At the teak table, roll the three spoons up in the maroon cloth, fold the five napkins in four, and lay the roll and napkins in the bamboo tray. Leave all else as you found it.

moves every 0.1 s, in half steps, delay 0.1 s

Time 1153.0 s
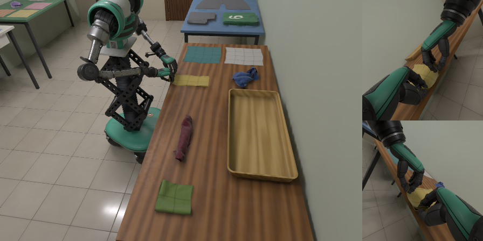C542 R473721604534592519580461546000t516544622i521558625m504557625r487554621l473556609e371663536 L476721626527592471436539566000t515457623i521445626m504446625r488450622l472448609e413679733

R509484500498500505500 L507484496505500504500t501493498i499508498m500503499r500501500l501501500
R512482498497500506500 L510482497505500504500
R515480499497500506500 L514480497505500506500
R517480498497500506500 L514480497505500506500t501492497i499508497r500502500l500501500e534498496
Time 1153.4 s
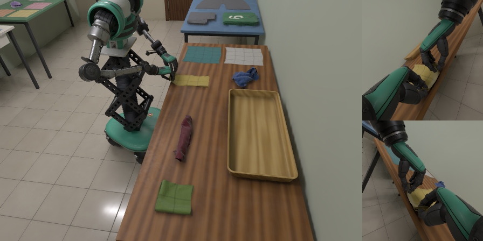C542 R474718604531594518581465547000t516544622i521558625m504557625r487554621l473556609e374662535 L478718625525594475435535567000t515457624i521446626m504446625r488451622l473449609e417679733

R517480498497500506500 L515478494505500504500m500503499l500501500e534498496
R518478495 L516478496505500504500
R521476496497500504500 L518476495l500501500
R522474495497500504500 L521474496502500504500
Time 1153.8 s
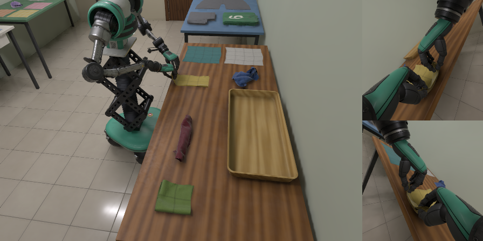C542 R477714603527595515582469547000t516544622i521558625m504557625r487554621l473556609e379661532 L480714625521595478434531569000t514458624i521446626m504447625r488453622l473450609e423679732

R525472496497500504500 L524472494504500503500
R527472495 L529472494504500503500
R530472493499500503500 L530472493
R532474492497500504500 L532472492502500504500
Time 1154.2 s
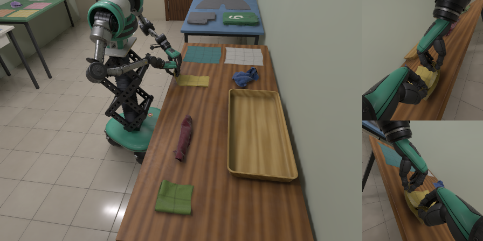C542 R482709602525596514583472548000t516544622i521558625m504557625r487554621l473556609e385661531 L485709624519596480434528569000t514458624i521446626m503447625r488453622l473451609e429679729

R533474494 L532474492
R531478495499500503500 L532478492504500503500
R531480495499500503500 L531482495
R531482495499500503500 L533482494501500502500
